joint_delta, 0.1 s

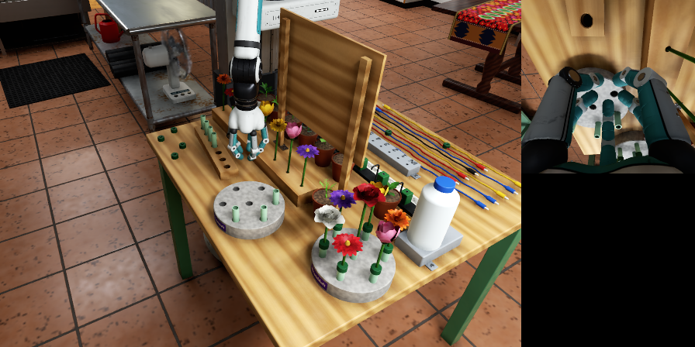R joints 39 51 105 0 23 -69, 449 -314 931, 0 0 -100, 87 50 0, 31, tips 0 -23 147, 23 -7 146, 13 19 147, -14 19 147, -22 -7 146. Torso joints 880. Base. Camera 1276 -750 1578, -68 40 -61, 50 87 1

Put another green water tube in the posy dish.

R547472574495457458499t500500500i500500500m500500500r500500500l500500500 B500500500
